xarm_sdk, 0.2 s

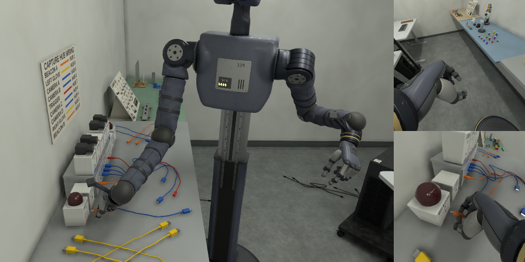R 438 -402 28, 17 -47 -87, -94 -34 0, 0, tips 18 35 106, 19 57 108, 5 40 64, -10 38 60, -20 38 54. L 265 371 240, 19 -49 -85, -93 -37 0, 17, tips 15 -24 124, 15 -69 125, 6 -43 74, -10 -40 66, -22 -39 59. Base. Camera 1251 155 776, -89 -22 -40, -26 96 5
right.set_servo_cartesian([437.9, -401.8, 27.7, 179.9, -29.9, -69.9])
right.set_gripper_position(0)
right.move_thumb(17.6, 35.5, 105.8)
right.move_index(18.5, 57.1, 107.6)
right.move_middle(5.4, 40.1, 64.0)
right.move_ring(-9.6, 38.1, 59.5)
right.move_little(-20.3, 37.9, 54.3)
left.set_servo_cartesian([265.0, 371.3, 239.6, 180.0, -31.5, -68.4])
left.set_gripper_position(150)
left.move_thumb(15.2, -24.4, 124.4)
left.move_index(14.8, -69.2, 125.4)
left.move_middle(6.2, -43.5, 73.9)
left.move_ring(-9.6, -40.4, 65.6)
left.move_little(-21.6, -38.7, 59.3)
base.move(0.0, 0.0, 0.0)

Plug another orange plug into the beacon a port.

right.set_servo_cartesian([437.8, -401.8, 27.8, 179.9, -29.9, -69.9])
right.move_thumb(20.6, 56.7, 92.4)
right.move_index(23.4, 36.2, 92.1)
right.move_middle(5.6, 40.7, 63.5)
right.move_ring(-9.9, 37.9, 59.0)
right.move_little(-19.5, 37.9, 54.6)
left.set_servo_cartesian([264.8, 371.3, 239.7, 180.0, -31.5, -68.4])
left.set_gripper_position(146)
left.move_thumb(15.1, -24.5, 124.4)
left.move_index(14.6, -68.7, 125.3)
left.move_middle(5.8, -43.3, 73.7)
left.move_ring(-9.7, -39.7, 65.1)
left.move_little(-21.4, -38.7, 59.4)
base.move(-0.1, 0.0, 0.0)
